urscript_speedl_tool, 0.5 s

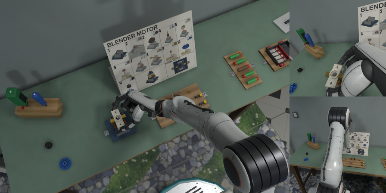R -107 1002 336, -67 66 -36, -44 4 90, 51, tips 21 16 177, 21 111 175, 9 64 89, -14 61 79, -31 60 72. Base. Camera 1928, 0 92 40, 100 0 0

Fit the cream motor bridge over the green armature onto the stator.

speedl(in_tool([-0.018, 0.002, 0.015, 0.00, 0.00, 0.00]), a=5)
rq_move(189)
set_thumb([0.000, 0.000, 0.000])
set_index([0.000, 0.000, 0.000])
set_middle([0.000, 0.000, 0.000])
set_ring([0.000, 0.000, 0.000])
set_little([0.000, 0.000, 0.000])
set_base([0.000, 0.000, 0.000])
